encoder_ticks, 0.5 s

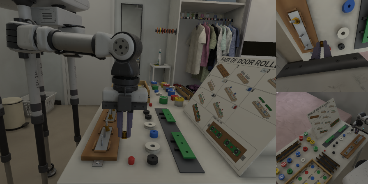R joints 84 94 -94 80 -86 87 -109, 671 -411 57, 0 0 -100, 96 27 0, 11. Torso joints 556. Base. Camera 792 -794 274, -22 94 -25, 97 23 4
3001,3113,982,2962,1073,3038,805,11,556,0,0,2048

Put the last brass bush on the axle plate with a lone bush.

3090,3131,996,3018,1088,3052,772,0,556,0,0,2048
